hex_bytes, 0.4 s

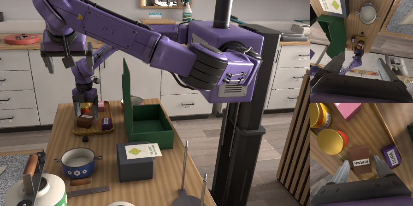R -281 554 1052, 0 100 0, 97 0 -24, 73. L -225 230 721, -10 81 58, -99 0 -17, 94. Base. Camera 603, 1 42 91, 100 -3 0

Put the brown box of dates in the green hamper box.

7FC7F984C800800800393800800800800800800000800800800
